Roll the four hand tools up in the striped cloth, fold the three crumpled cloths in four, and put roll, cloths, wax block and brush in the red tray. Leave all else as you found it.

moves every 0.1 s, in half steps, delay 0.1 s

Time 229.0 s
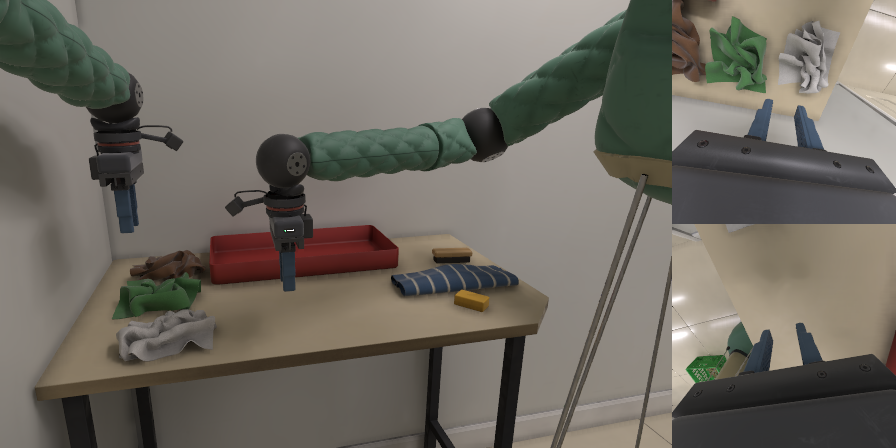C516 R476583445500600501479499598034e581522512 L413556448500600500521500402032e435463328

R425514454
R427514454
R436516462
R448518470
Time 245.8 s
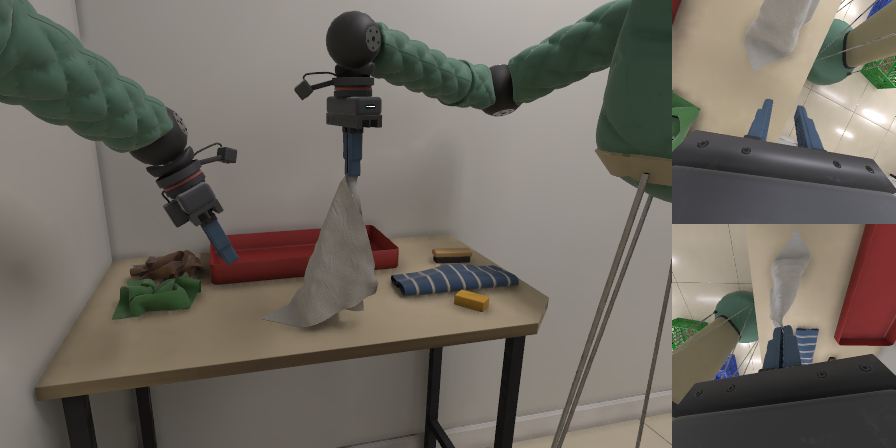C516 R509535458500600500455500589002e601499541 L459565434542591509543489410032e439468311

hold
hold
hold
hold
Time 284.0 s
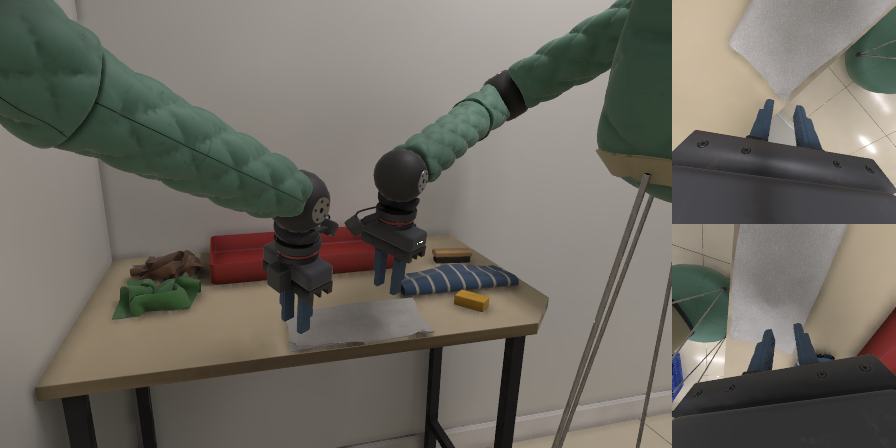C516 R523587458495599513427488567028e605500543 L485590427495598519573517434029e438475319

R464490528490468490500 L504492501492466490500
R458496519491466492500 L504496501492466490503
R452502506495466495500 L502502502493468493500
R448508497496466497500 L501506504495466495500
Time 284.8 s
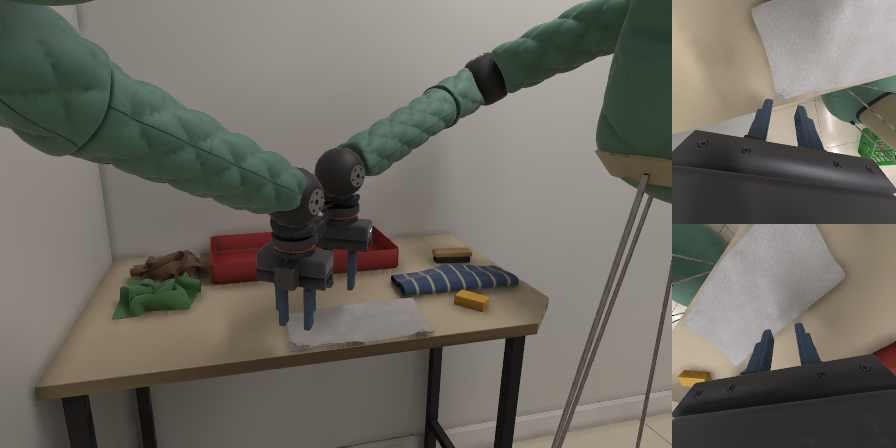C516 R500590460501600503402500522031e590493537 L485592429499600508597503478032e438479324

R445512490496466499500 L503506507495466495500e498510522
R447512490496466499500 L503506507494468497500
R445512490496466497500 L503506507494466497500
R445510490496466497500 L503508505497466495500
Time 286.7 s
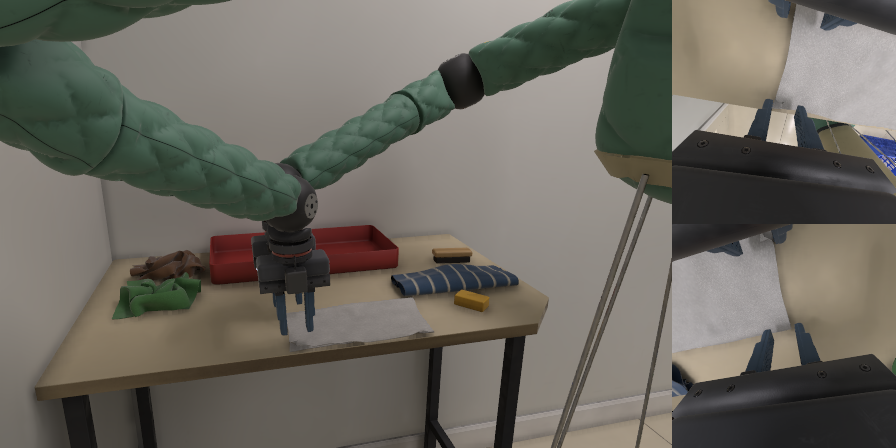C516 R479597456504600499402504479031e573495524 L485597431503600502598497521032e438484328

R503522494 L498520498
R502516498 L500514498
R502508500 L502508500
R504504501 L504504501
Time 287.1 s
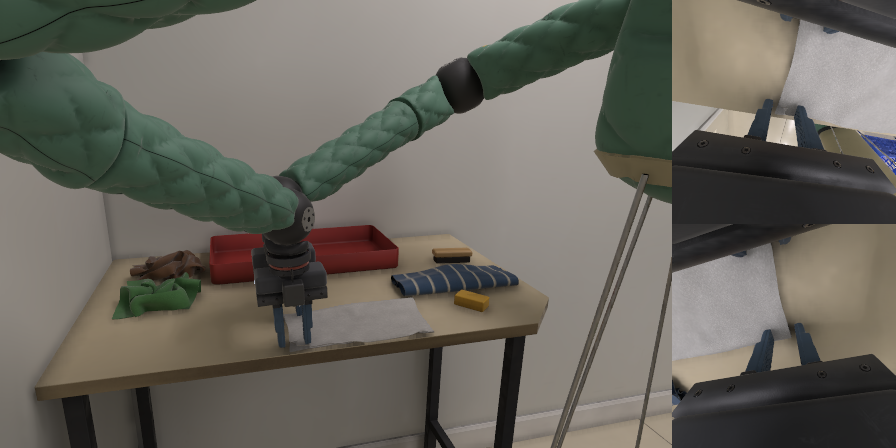C516 R479602456504600499402504479031e573497522 L484602431503600502598496521032e439486329

R504504499 L504504499
L502502498e498498512
hold
hold
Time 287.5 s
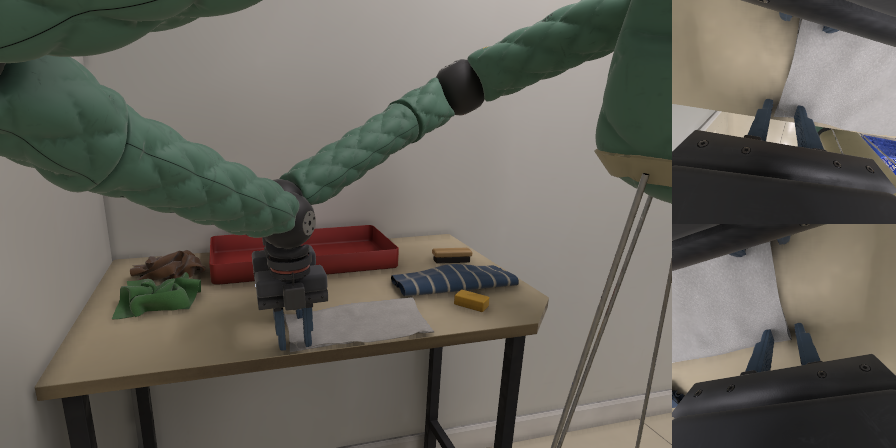C516 R479603456504600499402504479031e573498522 L484603431503600502598496521032e439485330

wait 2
R502498500500500500497 L502500498500500500496
hold
R504498499
L502500498
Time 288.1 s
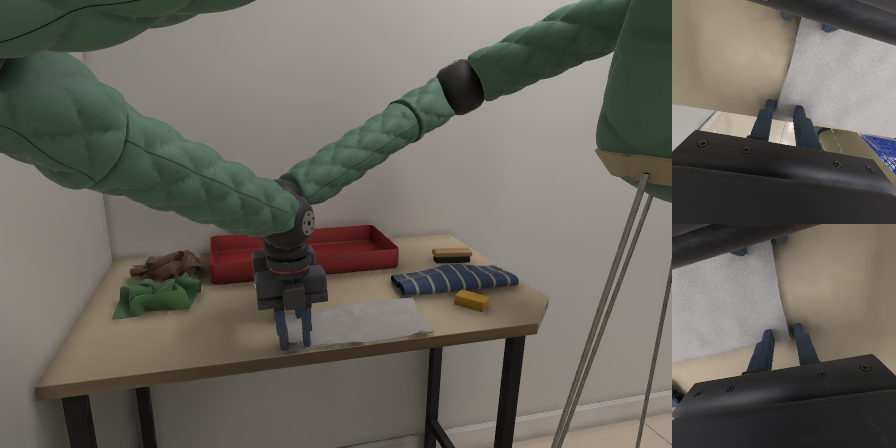C516 R479603456504600499402504479028e573498522 L484603431504600502598496521028e439485329

hold
R504498501500500502495 L502500498500500502495
hold
L504500499500500500497
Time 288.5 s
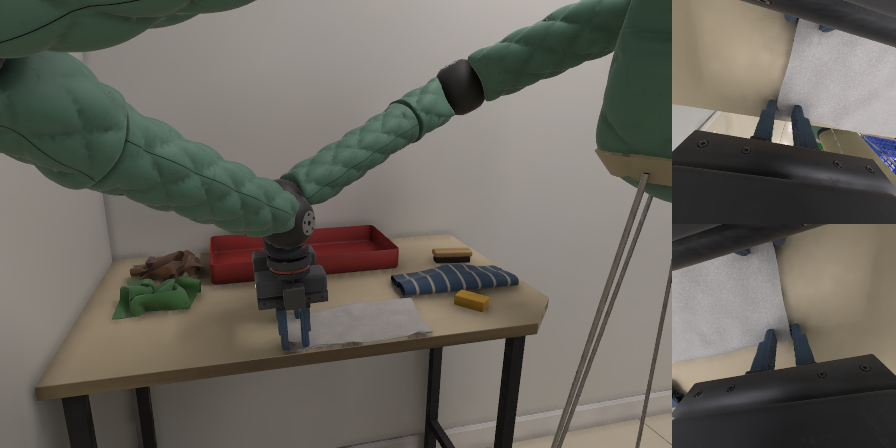C516 R479603456504600499402504479023e573498522 L484603431503600502598496521023e439485329

R504500501502500500496 L504500499500500500495
hold
R504500499500500500497
hold
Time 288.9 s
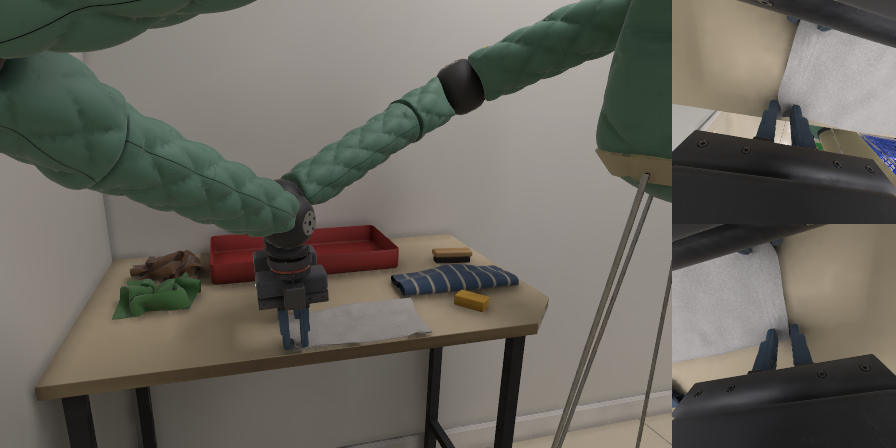C516 R479603456504600500402504479017e573497522 L485603431504600502598496521019e439485329

R504500501
R504500501500500500496 L504500499500500500494
hold
R506500501500500500493 L504500499500500502493
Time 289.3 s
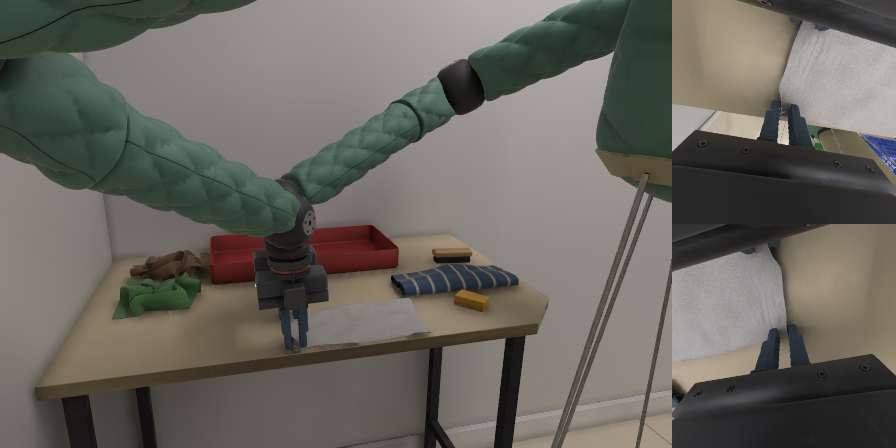C516 R479603456504600500402504479015e573497522 L485603431504600502598496521013e439485329

R506500501500500500493 L506500499500500502493
R506500501500500500495 L506502499
L506500499
R506498503
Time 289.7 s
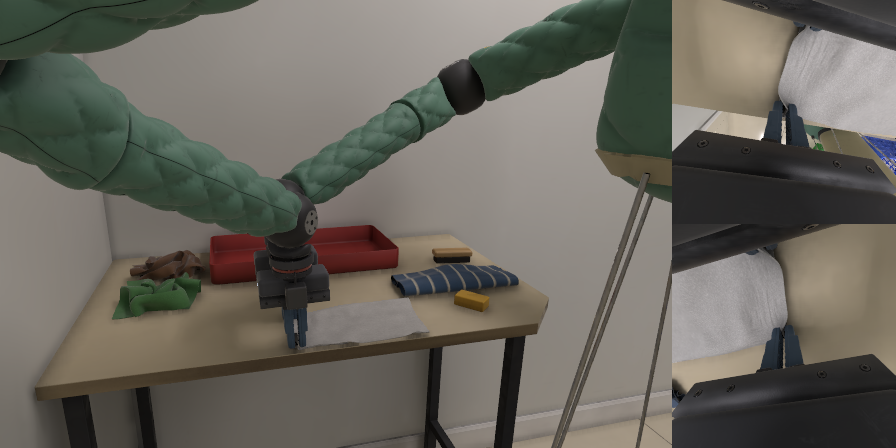C516 R480602456504600499402504479002e574498522 L485602431503600502598497520007e439486330

hold
hold
hold
R504490501 L506492499
R506482501 L508484499
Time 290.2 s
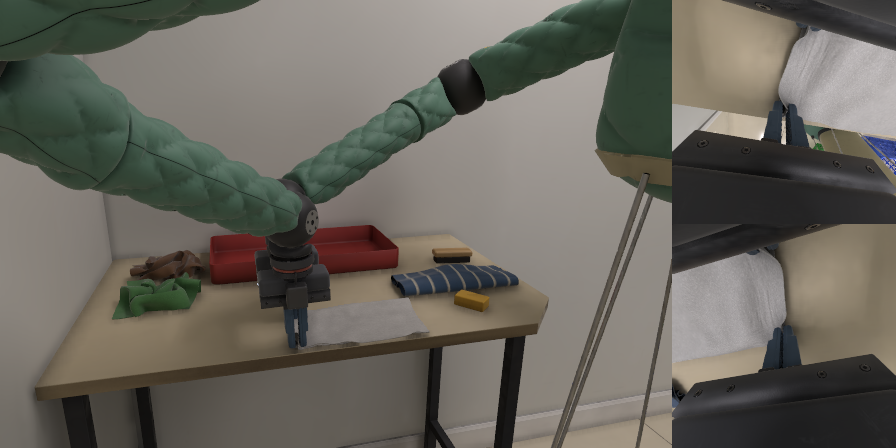C516 R480602456504600499402504479002e574497523 L485602431503600502598497520007e439486330

R506480501 L509480497
R506480501 L506480499498500500495
R506478499 L506480499
R504478501 L508482501
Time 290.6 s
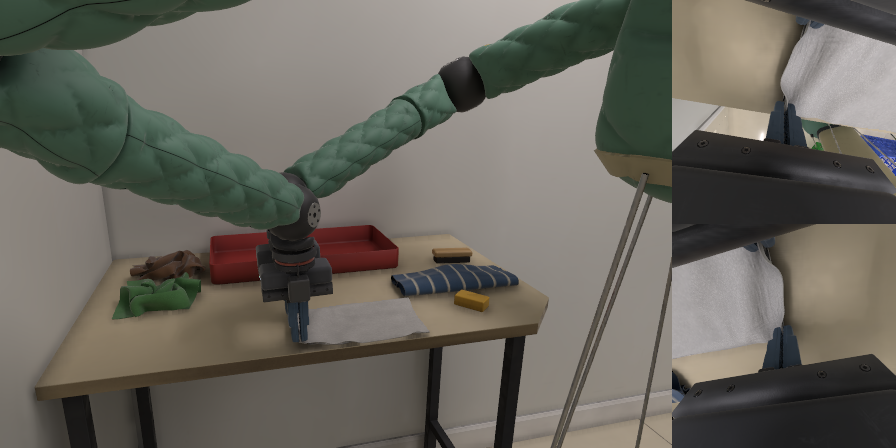C516 R481599456504600500402504479002e575495525 L486598431503600501598497520002e438484329

R504486501 L506488499
hold
L502496500
hold
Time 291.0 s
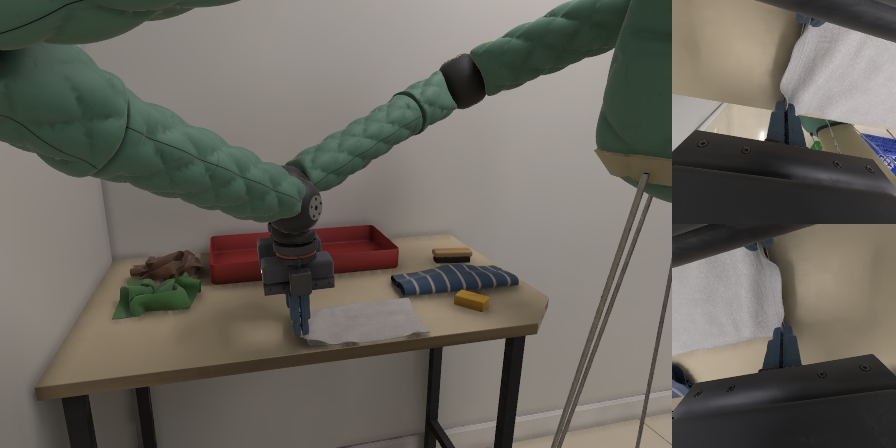C516 R481597456504600500402504479002e575494525 L487597431503600501598497521002e438484329

R502496498
hold
hold
hold
R514484502499500504500 L514486501500500502500
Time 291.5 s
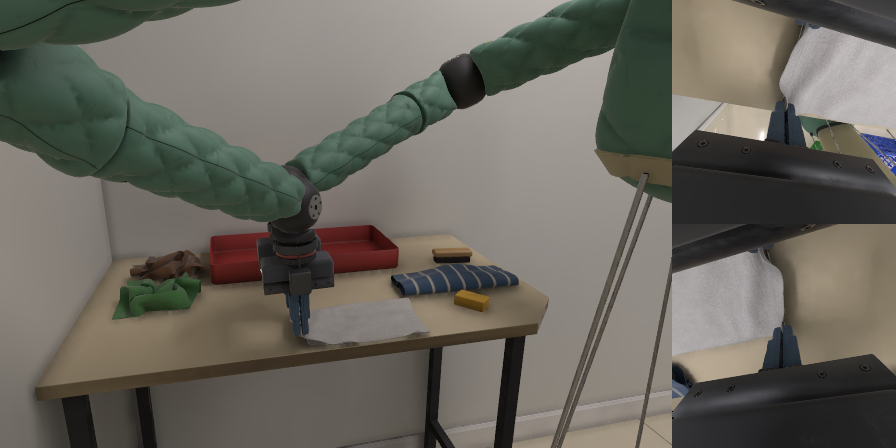C516 R481597456504600500402504479002e575494525 L487597431503600501598497521002e438484329

R528470505499500508500 L530470505499500506500
R545454510498500510500e534476539 L545454510498500510500
R557444512498500512500 L555444512498500514500
R558442515498500514500 L559444513498500514500e493500550
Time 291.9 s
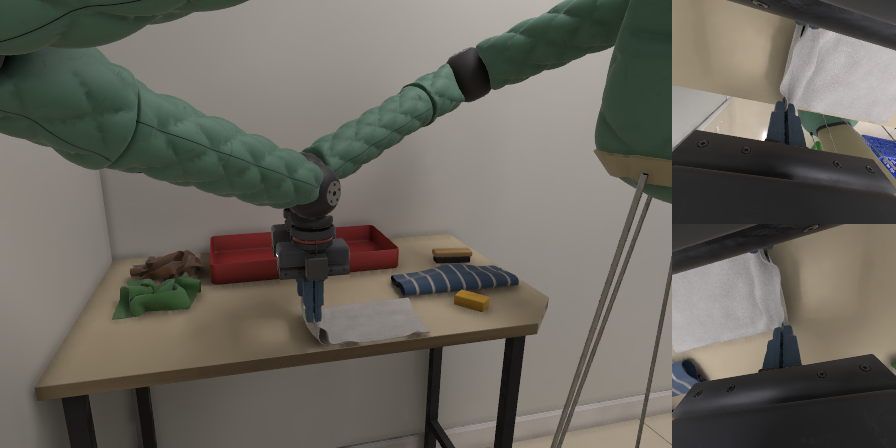C516 R490588458496600499402496479002e584489535 L495588433496600500598503521002e438484334

R559452513496500511500 L559452511498500514500
R555458512496500511500 L557460510496500513500
R555468510498500514500 L555468510496500513500
R557484510498500514500 L557484510498500514500
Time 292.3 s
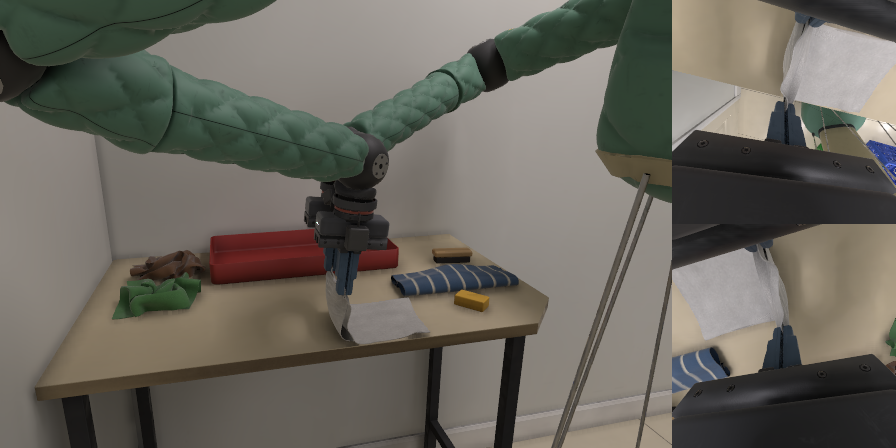C516 R502579461486599496403486479002e597485545 L507579436486599498597514520002e437487347

R561500511497500516500 L563500511497500516500
R565520514497500518500 L565520512494500519500e519546599
R565536514494500519500 L567534514494500521500e526554604
R563544513494500521500 L565542514496500520500e535560598
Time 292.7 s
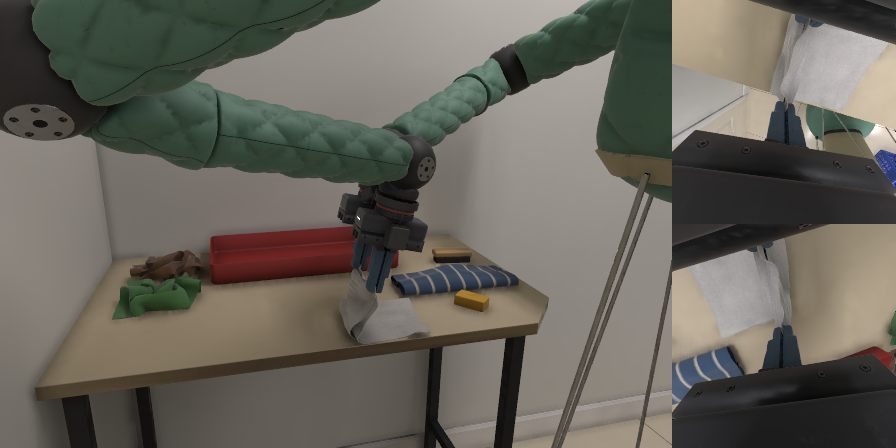C516 R515583464474596493406473480002e615490551 L521583439473596495594528520002e441497367

R559542511496500520500 L557542510496500520500
R555544508496500520500 L555544508496500520500
R550542507497500518500 L552542507497500518500
R545540508497500516500 L545538508498500514500
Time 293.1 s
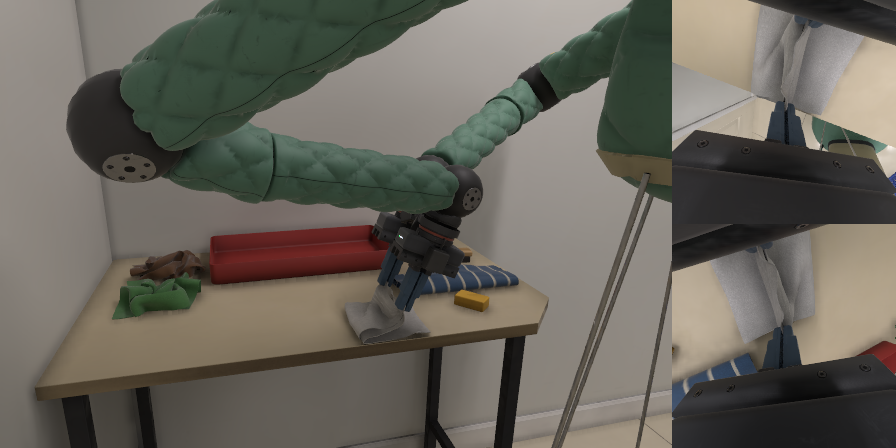C516 R527593466461591490411459481002e634500553 L533593441460591492589541519002e451511384

R539534507498500514500 L539534507498500512500
R528524503e535514498 L526524503499500508500e524522535
R518516501499500504500e514502501 L516514501499500504500
Re504500501 L506506499
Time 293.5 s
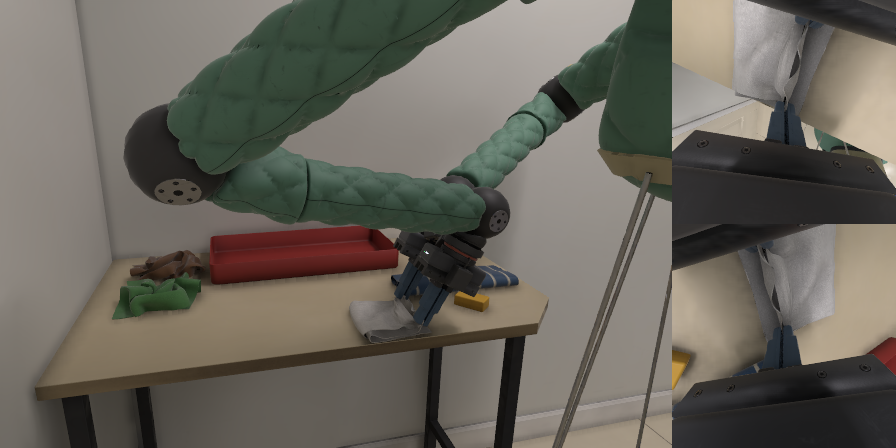C516 R534599468454588489414453481002e644504553 L539599443454588491586547518002e457517393

hold
L500498498
hold
hold
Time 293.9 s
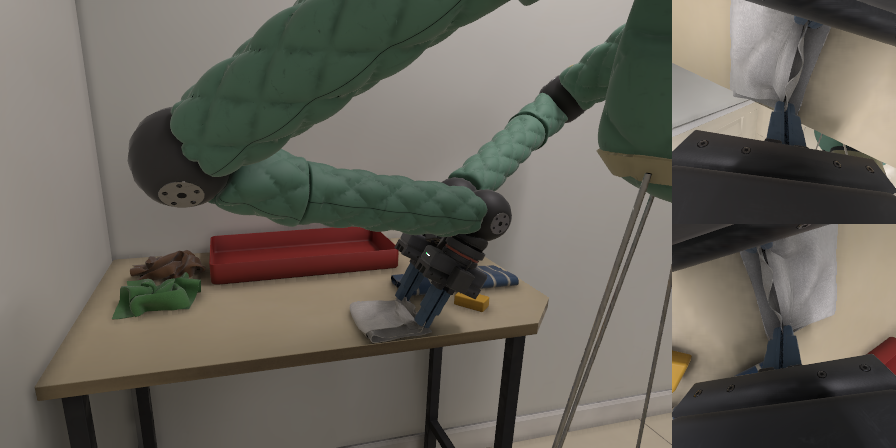C516 R534599468454588489414453482002e645505553 L539599443454588491586547518002e457517393

R502498500
L500498498
L498498498
R500498498
hold
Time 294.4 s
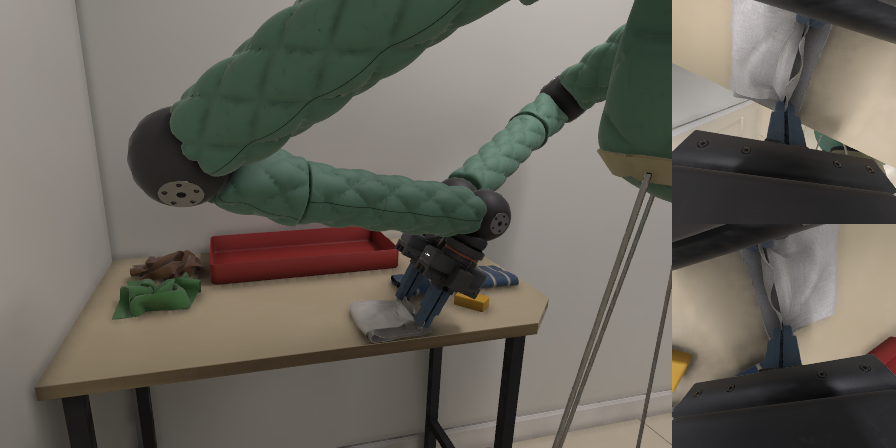C516 R534599468454588489414453481002e645504553 L539599443454588491586547518002e457517393

hold
R504498499 L505500497
R508500501 L509500497
R510500502 L510500500
R510498502 L510500500
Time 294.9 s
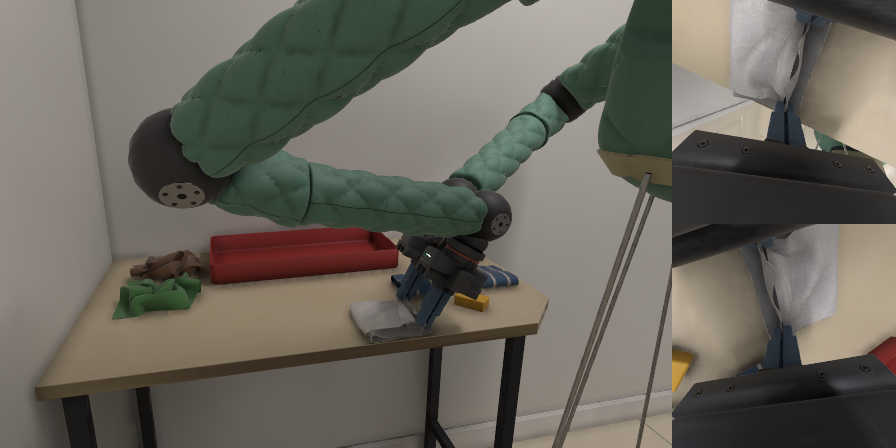C516 R534599468454588489414453481002e646504553 L540600443454588491586547518002e458518393

R506498501
L504498499
hold
hold
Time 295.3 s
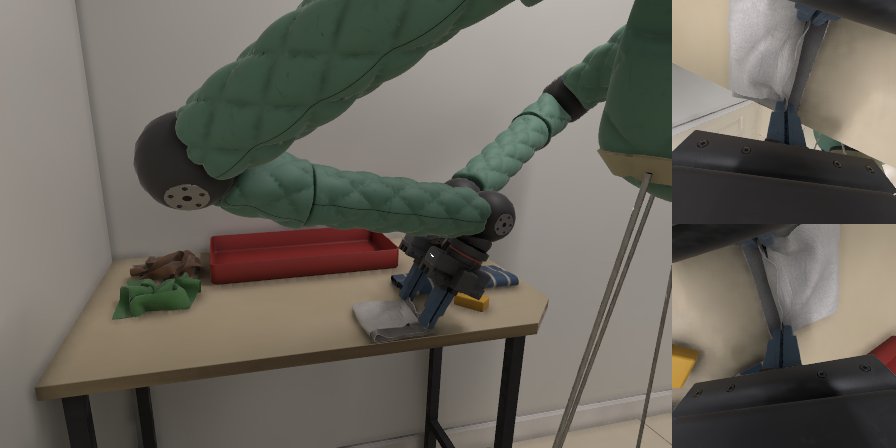C516 R535599469454588489414453481002e647504553 L541600443454588491586547518002e458519394

hold
R502498498500502500515 L501498496500500500515
R502496498500500500516 L501496496500500500516
R502496498502500500500 L502496498
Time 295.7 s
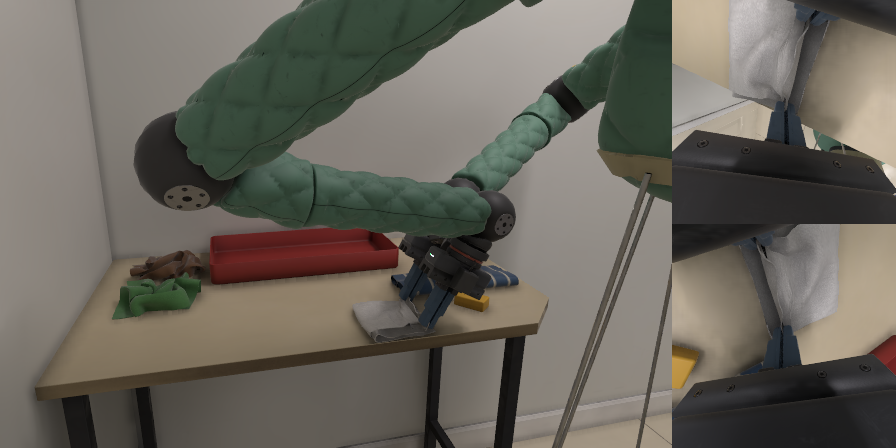C516 R536599469454588489414453482012e647504553 L541600443454588491586547518002e458519394

R502496498
L502496498
hold
hold
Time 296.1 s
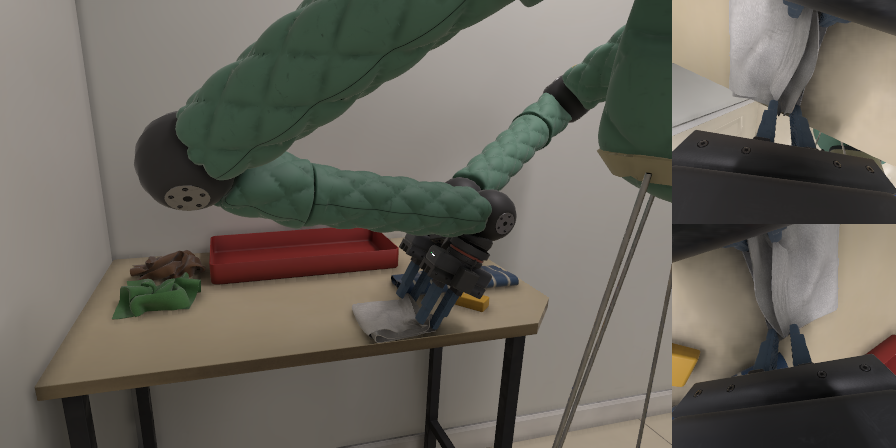C516 R536599469454588490414453482018e647504553 L541599443454588491586547518018e458519394

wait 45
R500496498
R502494498500500500503 L502496498500500500503
R508484499501500496500 L508484499501500496500
R514472501501500492505 L514472501501500492505
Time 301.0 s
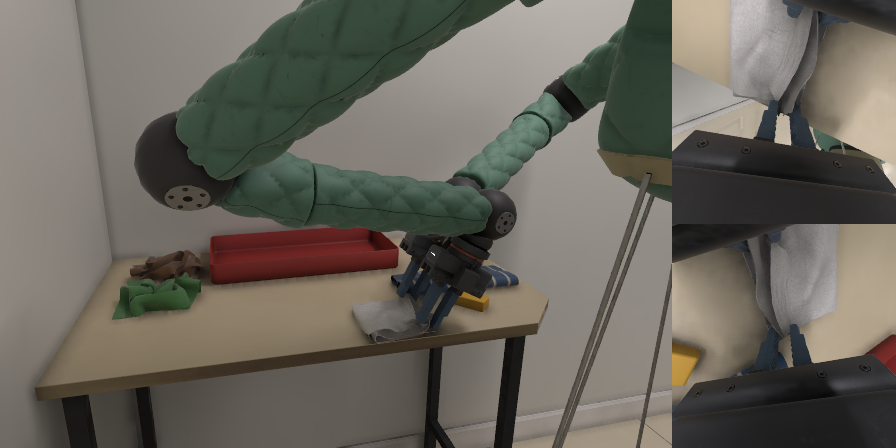C516 R536598469455589490413454482021e647503554 L542598443455589491587546518021e458518394

R516466501502500490500 L514466502501500492500
R514466501502500490504 L512466500502500490503e490482498
R501468504500504490500 L501468496504498489500
R489468506500510488503 L483470493504494487504
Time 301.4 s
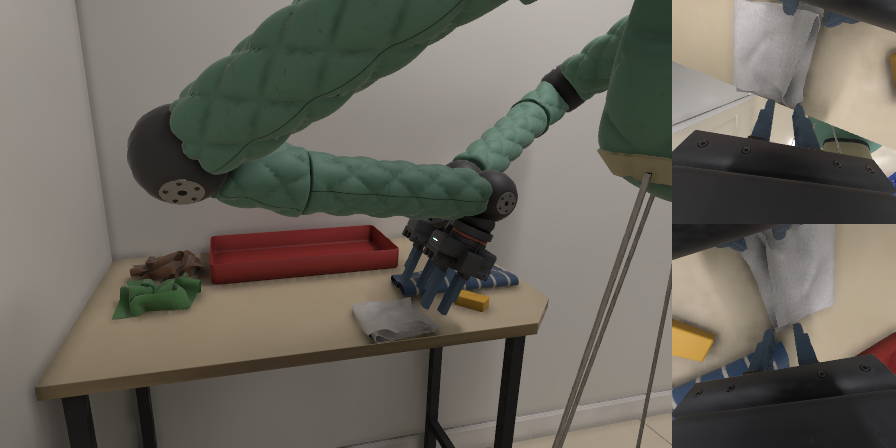C516 R539591470462592491410461483027e645497556 L544591443462592493590539520026e455515392

R476460510499516484500 L470462488505492483500
R470452511498518479500 L458452484508490479500
R466454508497522481500 L444454486508486479500
R467466502494524487500 L434468492507482483500e459448409
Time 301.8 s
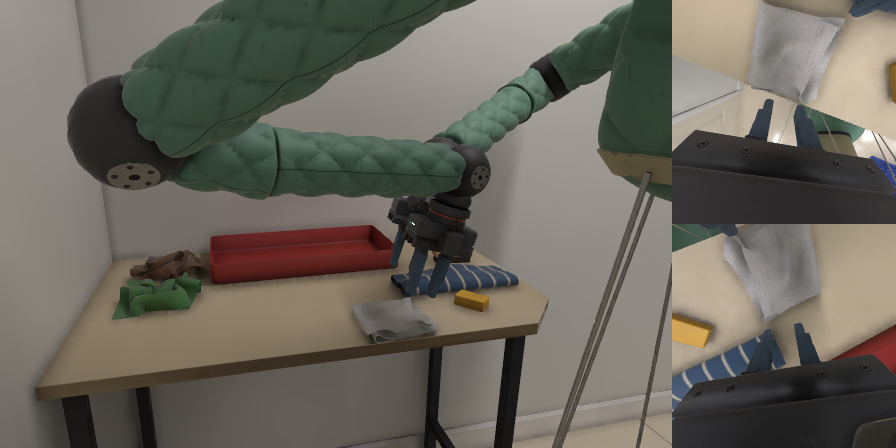C516 R532582472473596494404473496030e635490557 L534582441476597495593524529030e446507374

R465478500491528494500 L423480498506476489500e467450415
R466488496490528500500 L418488504503472492500e475458422
R466492496489528502500 L413492507503472494500e482464430
R464492496489530502500 L409494508505472497500e484466432
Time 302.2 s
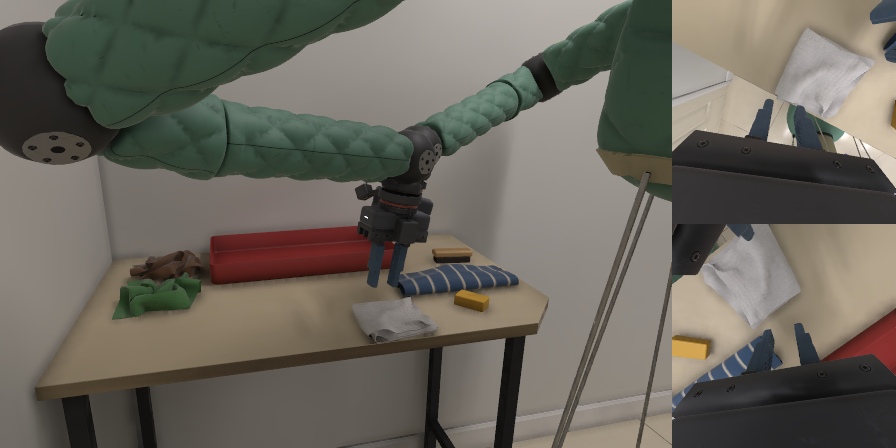C516 R525579472475596492404476516030e631492555 L519580441484599495588517545030e441499360

R465492492489530502500 L409494506505472497500e488468441
R467490492489528502500 L412492504505472497500
R465490494489528502500 L410492504505470497500
R467492494489530502500 L409492506505470495500
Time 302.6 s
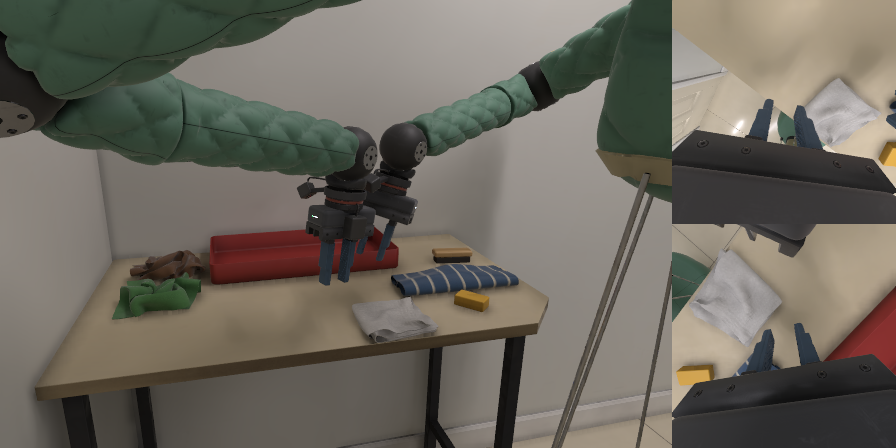C516 R516577470471595490412478541030e628498552 L495579442489599495574512566030e438490342

R465490494489530502500e480520486 L409492506503472494500
R465490494489530502500 L411492506503472496500
R464492496489530502500 L411492508505472497500
R467492494489528502500 L413494507505472497500e498482479
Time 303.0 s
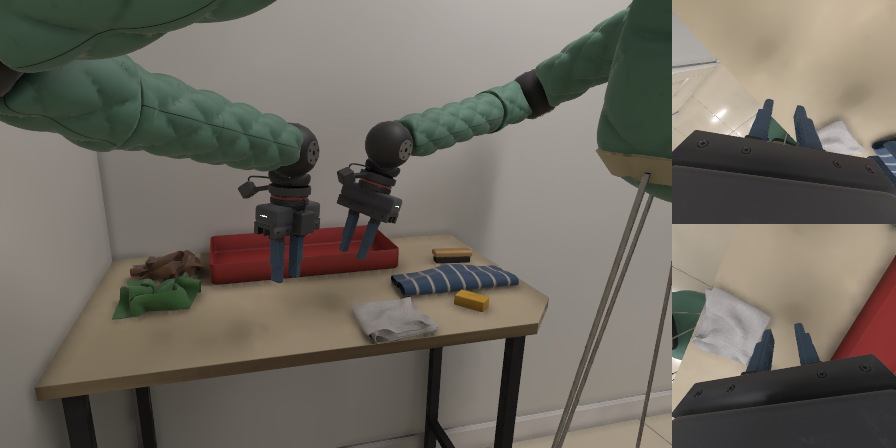C516 R507576469468594489424481562030e625503549 L475578444494600496559507581030e438486332

R467490492489528504500 L413492507505472497500
R467492494491528504500 L411490506505472497500
R466490496491528503500 L411492506505472497500
R465490494489528502500 L413492507505472497500
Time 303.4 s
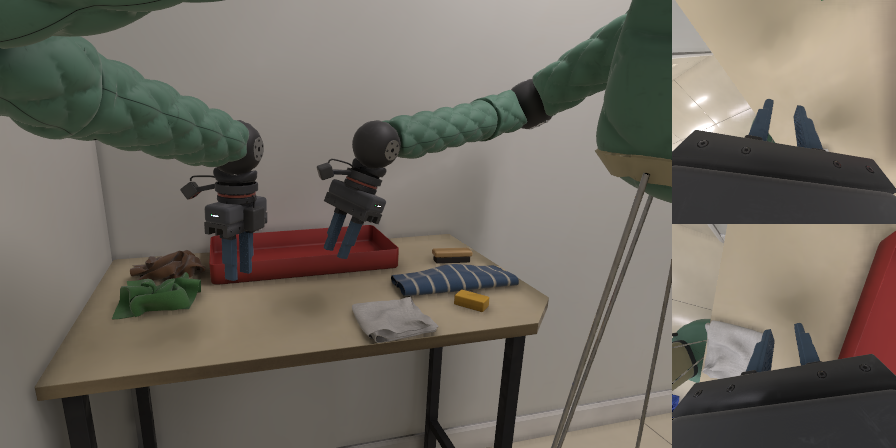C516 R499575468464593490440485578030e621509545 L455577445498600498540502592030e438482327

R465490494489530502500 L413496509503472496500
R466490496489530502500 L419502512502474498500e497500518
R467492494489528502500 L426508517502476500500
R466490496489528502500 L431512520500476500500
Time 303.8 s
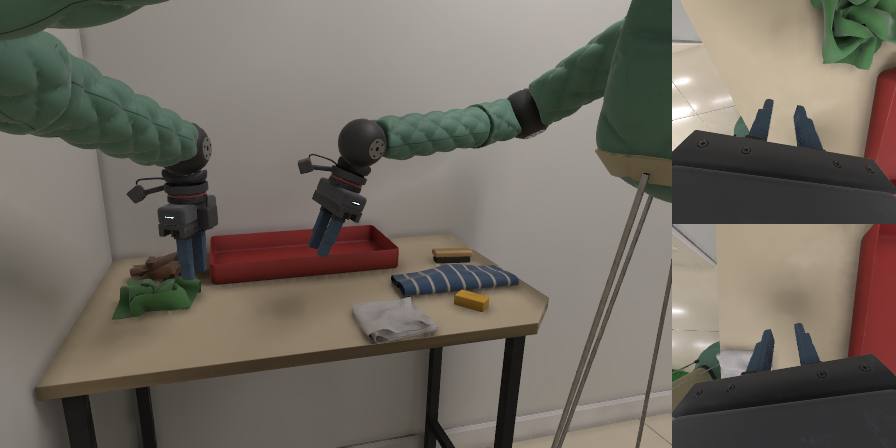C516 R491573467461592490459492591030e618514541 L436578448500600500521500598030e438481328

R474492495491524503500 L429514522500476500500
R482494497493516503500e482510487 L431514522500478502500
R492494497498508502500 L429514520500476502500
L429512520502476502500
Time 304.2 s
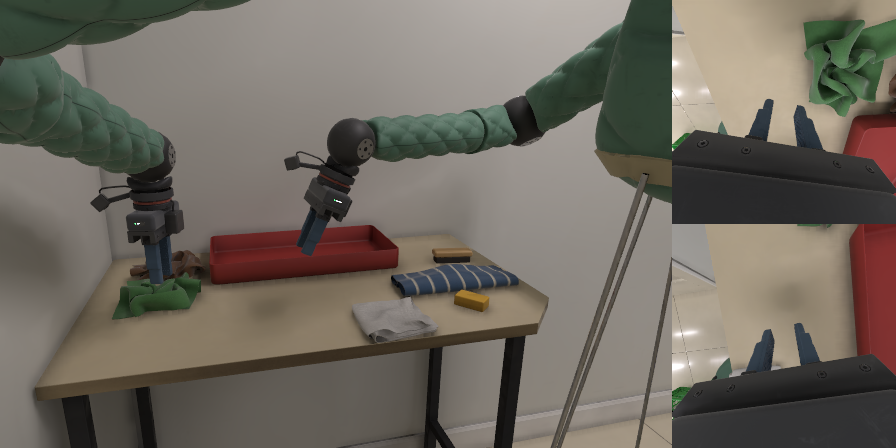C516 R486572466459591491471497596030e616517539 L421581452501600499505501600030e437483333

L431512520502478502500e499516549
L434514519500478500500e498514557
L442520518500480500500
R502498500 L457526511500484502500
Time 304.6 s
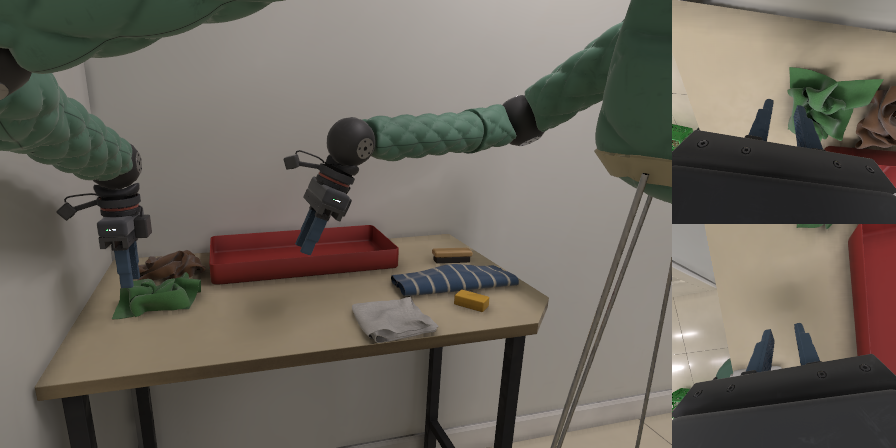C516 R486572466459591491471496596030e615517539 L404586457501600500485500599030e437486342

L473532505502490502500
L484538499502494502500
L492532499
L496520499500498502500
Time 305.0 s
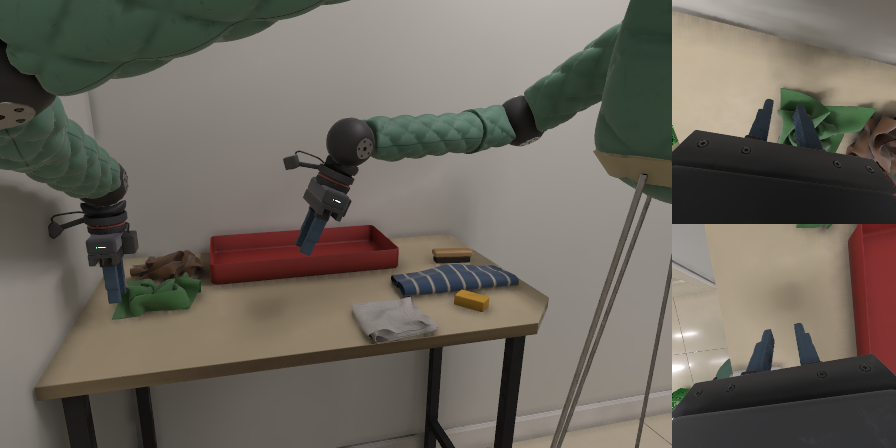C516 R486572466459591491471496596030e615517539 L399594458500600500480500598030e438491346

L500508498
L502500498
L502496498500500500500
hold
L502496500
L502506500
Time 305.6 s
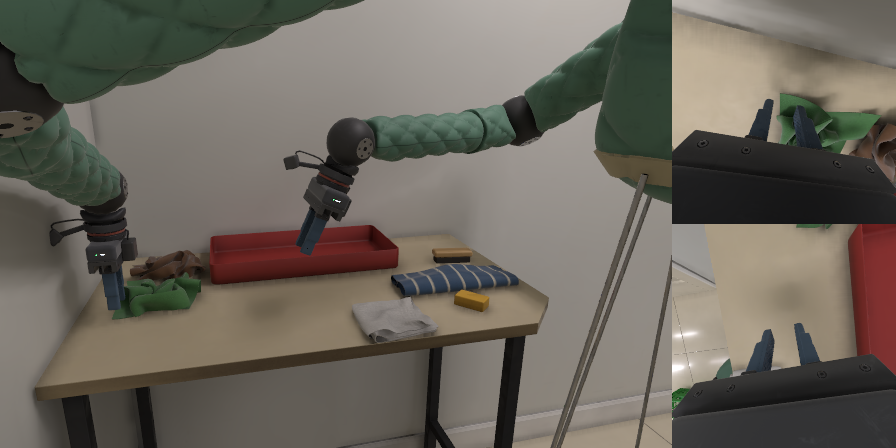C516 R486572466459591491471496596030e615517539 L399596457500600500479500598030e438491346

L502516498
L502520498
L502518498
L502512498
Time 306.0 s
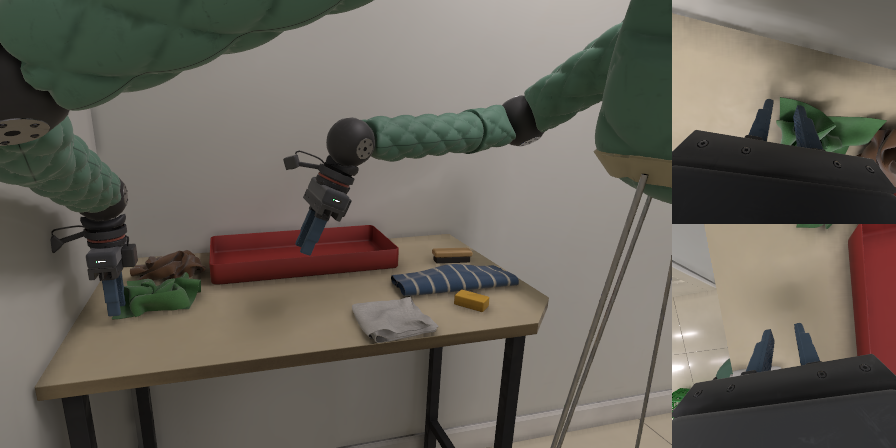C516 R486572466459591491471496596030e615517539 L399600457500600500479500598030e439494348

L502506498
L504504501
L504504501
hold
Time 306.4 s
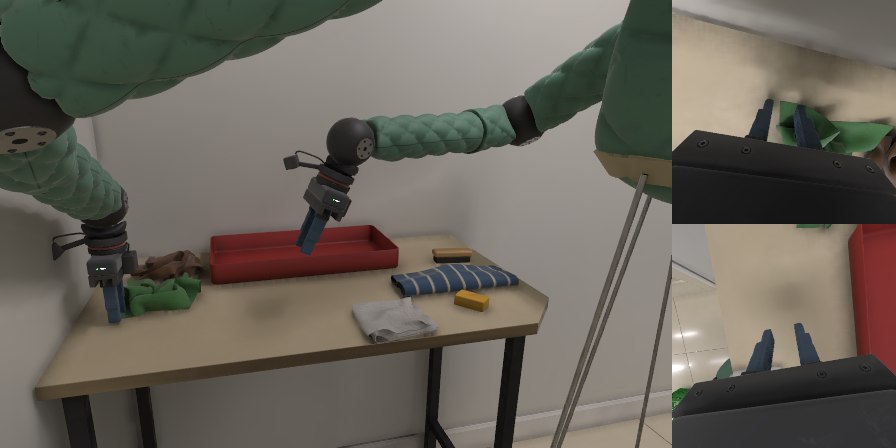C516 R486572466459591491471496596030e615517539 L399603457500600500479500598030e440495348

hold
L502498498500500500496
hold
hold
hold
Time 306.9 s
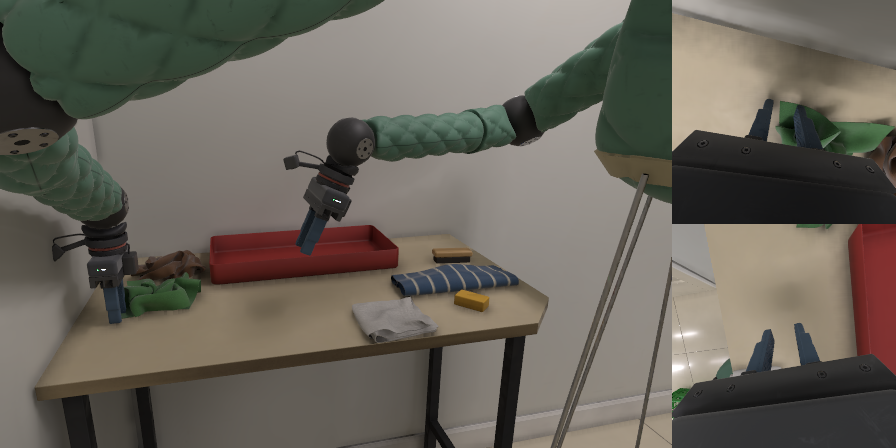C516 R486572466459591491471496596030e615517538 L399603457500600500479500598026e440495348

L502498500500500500495
hold
hold
L504498501500500500496
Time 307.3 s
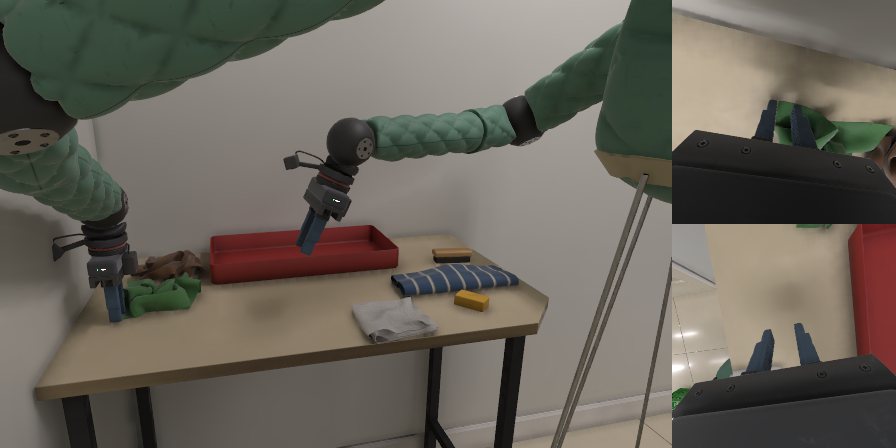C516 R486572466459591491471496596030e615517538 L399603457500600500479500598021e440495348

hold
L502498500500500500496
hold
L502498500498500502493
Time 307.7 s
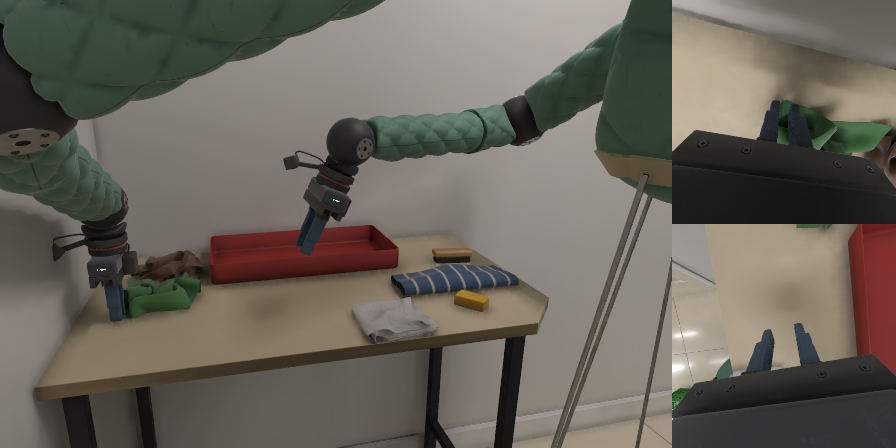C516 R486572466459591491471496596030e615517538 L399603458500600501479499598014e440495348

L502498500500500502493
L504498501500500500495
hold
hold
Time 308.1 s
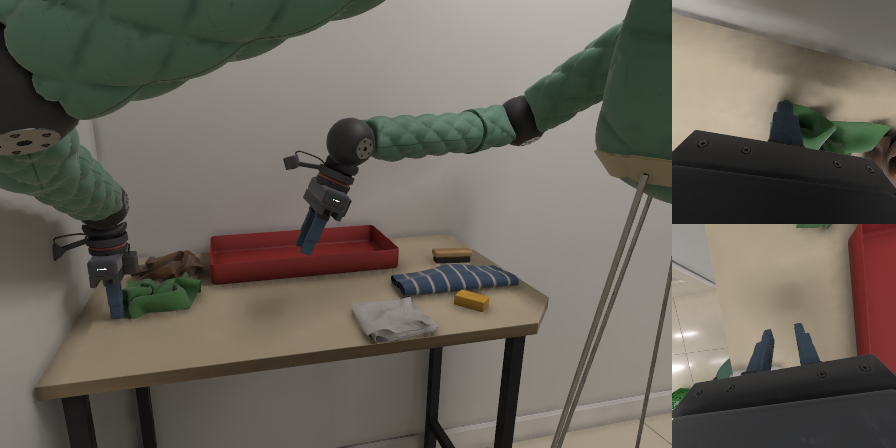C516 R486572466459591491471496596030e615517539 L398603458500600500479500598000e440495349

L502496500
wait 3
L505488497
L505480493e498494510
L505474493
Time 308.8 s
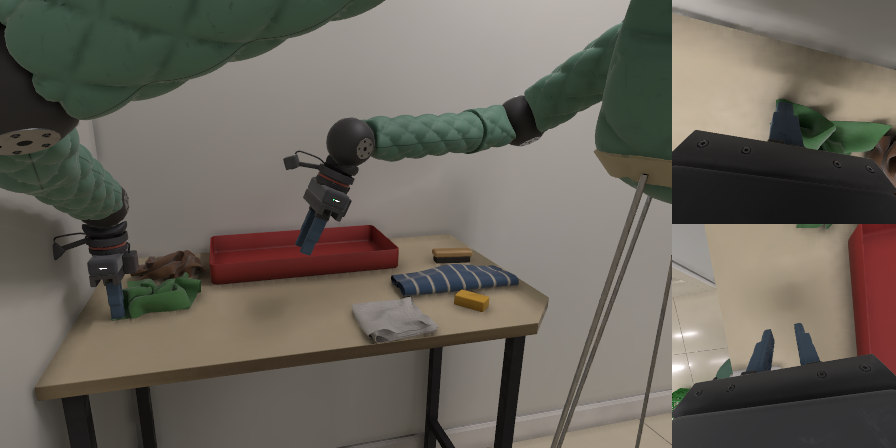C516 R486572466459591491471496596030e615517539 L399602458500600500479500598000e439493348

L507474495
L507474495
L505476495
hold
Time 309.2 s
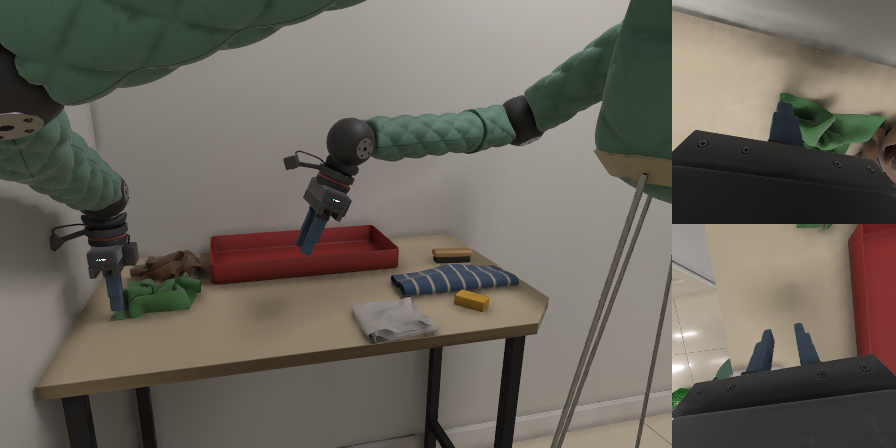C516 R486572466459591491471496596030e615517539 L399597456500600500479500598000e438491345

hold
L504496499
hold
L502496500500500500510
L501498504
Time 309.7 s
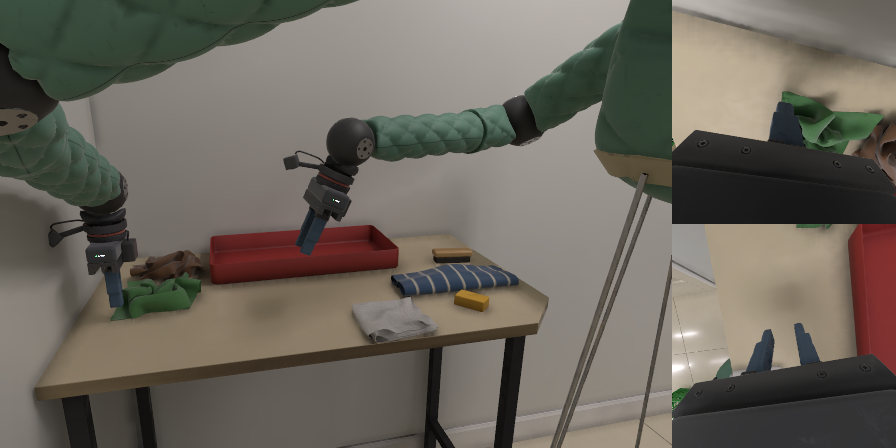C516 R486572466459591491471496596030e615517539 L400596456500600500479500598000e438491345

L501500508500500500520
L498500510
L496500509500500502510
L498500510
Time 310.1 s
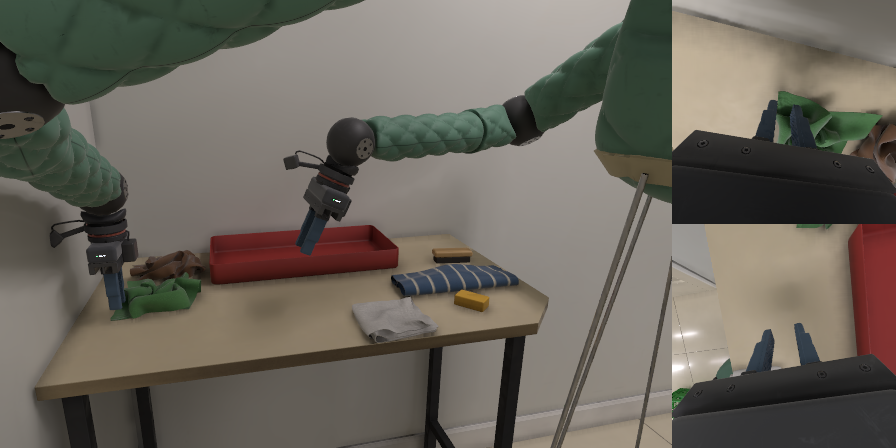C516 R486572466459591491471496596030e615517539 L399597458500600500479500598029e439492348

L500500510500500500500
L501498506
hold
hold
